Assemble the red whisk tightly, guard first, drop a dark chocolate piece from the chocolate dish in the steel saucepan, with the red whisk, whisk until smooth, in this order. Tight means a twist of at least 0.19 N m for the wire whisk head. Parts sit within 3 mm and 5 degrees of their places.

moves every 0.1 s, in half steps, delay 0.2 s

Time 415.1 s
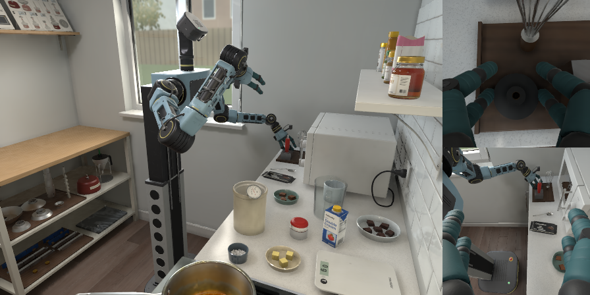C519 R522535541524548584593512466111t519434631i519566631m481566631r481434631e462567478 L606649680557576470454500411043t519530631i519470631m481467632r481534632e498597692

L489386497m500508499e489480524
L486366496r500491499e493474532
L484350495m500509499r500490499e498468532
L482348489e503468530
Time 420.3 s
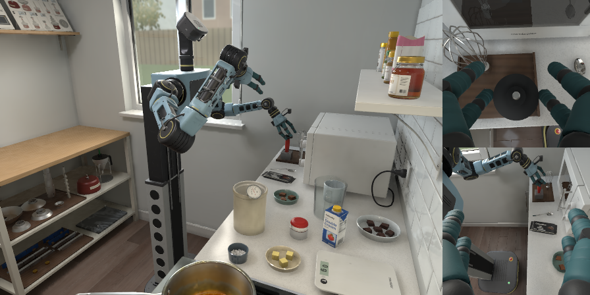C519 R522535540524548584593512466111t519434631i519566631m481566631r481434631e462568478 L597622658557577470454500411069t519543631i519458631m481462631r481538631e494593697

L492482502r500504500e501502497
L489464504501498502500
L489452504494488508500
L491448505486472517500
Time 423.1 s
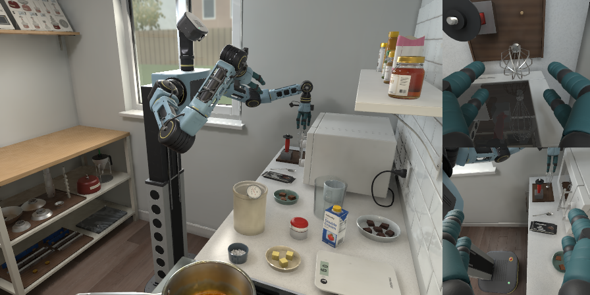C519 R522535541524548584593511466111t519434631i519566631m481566631r481434631e462567478 L618611668500600501549499587069t519543631i519457631m481458631r481542631e543571680

L498518501498498501500t500496500i500505500m500505500r500496500
L500538500498496501500
L499566498498492501500t500496500i500505500r500496500
L497582499500490500500t500495500i500505500m500505500r500495500
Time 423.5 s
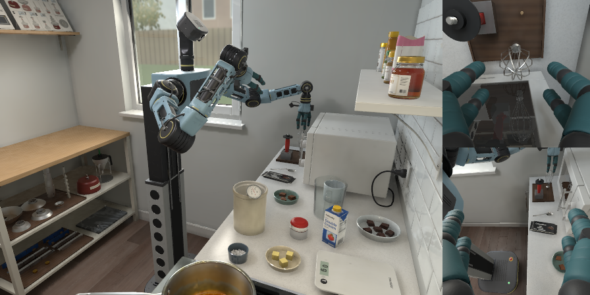C519 R522535540524548584593512466111t519434631i519566631m481566631r481434631e462568478 L618613668500600500549500587064t519540631i519460631m481460631r481540631e543572679

L497592499500488500500t500495500i500505500m500505500r500495500
L496590499500490500500t500495500i500505500m500505500r500495500
L496580499499492498500t500495500i500505500m500505500r500495500
L496568499t500495500i500505500m500505500r500495500
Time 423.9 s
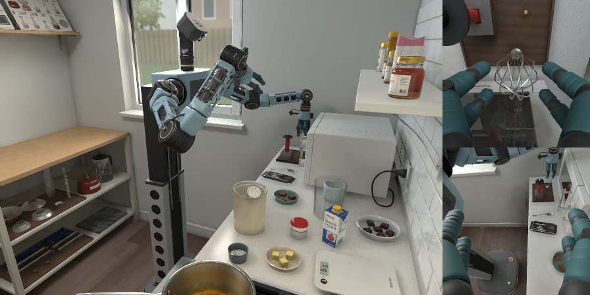C519 R522535541524548584593512466111t519434631i519566631m481566631r481434631e462567478 L618626668499600500544501590053t519535631i519465631m481465631r481535631e542575677

L496552499t500495500i500505500m500505500r500495500
L497538499t500495500i500505500m500505500r500495500
L496526499t500494500i500505500m500505500r500495500
L497514499t500494500i500505500m500505500r500494500
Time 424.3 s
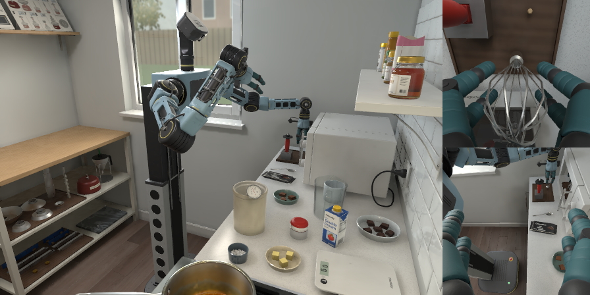C519 R522535541524548584593511466111t519434631i519566631m481566631r481434631e462567478 L618636668500600499542501591041t519528631i519471631m481471631r481530631e542578676

Lt500494500i500505500m500506500r500494500
L498502501t500494500i500505500m500506500r500494500
Lt500494500i500505500m500506500r500494500
Lt500494500i500505500m500506500r500494500
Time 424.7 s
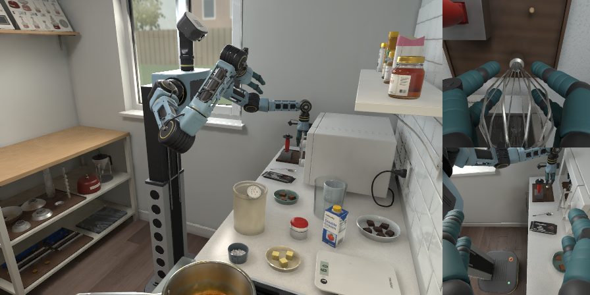C519 R522535540524548584593512466111t519434631i519566631m481566631r481434631e462567478 L618638668500600500542501591030t519522631i519476631m481476631r481524631e542578675

Lt500494500i500505500m500506500r500494500
Lt500499500i500505500m500506500r500494500
Li500505500m500506500r500494500
Li500505500m500506500r500494500
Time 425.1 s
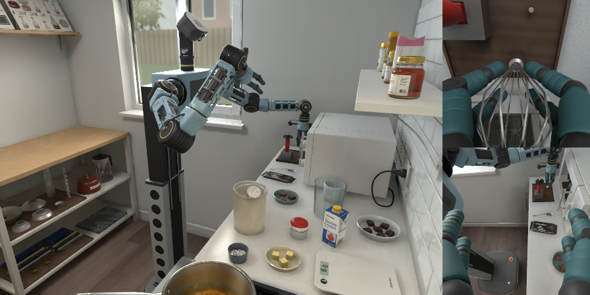C519 R522535541524548584593512466111t519434631i519566631m481566631r481434631e462568478 L618638668500600500542500591018t519516632i519481631m481483631r481517631e542578675

Li500506500m500506500r500494500
Li500506500m500500499r500499500
Li500506499
Lt500494498i500509496m500509496r500490496
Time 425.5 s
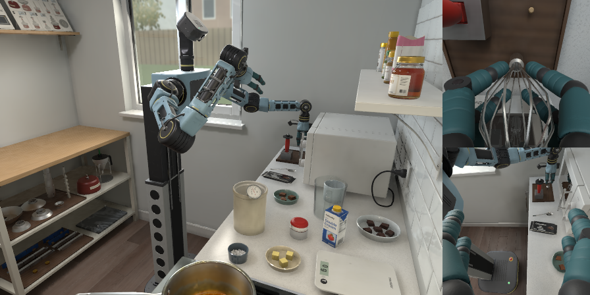C519 R522535540524548584593512466111t519434631i519566631m481566631r481434631e462568478 L618638668500600500542501591016t519518632i519485632m481487632r481514632e542578675

Lt500486494i500520490m500522490r500478489
Lt500483493i500523488m500525489r500474487
Lt500487494m500522489
hold
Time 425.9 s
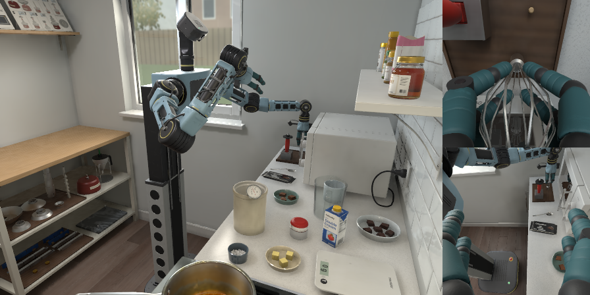C519 R522535541524548584593512466111t519434631i519566631m481566631r481434631e462568478 L618638668500600499542501591008t519513630i519489630m481490630r481512631e542578675

Lm500521489
Lt499488495i500521489m500522488r500477488
L494496502
Li500523488m500523487r500475487
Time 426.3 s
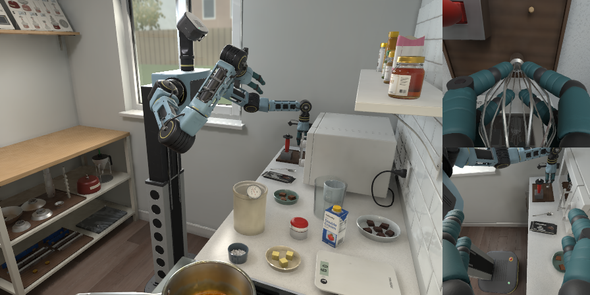C519 R522535541524548584593512466111t519434631i519566631m481566631r481434631e462567478 L618638668500600499542501591008t519513629i519489630m481491630r481511631e542578675

Lt499487495m500524487
Lm500524486r500475486
Lt499486494i500524487m500525486r500474486
Lm500525485r500474485
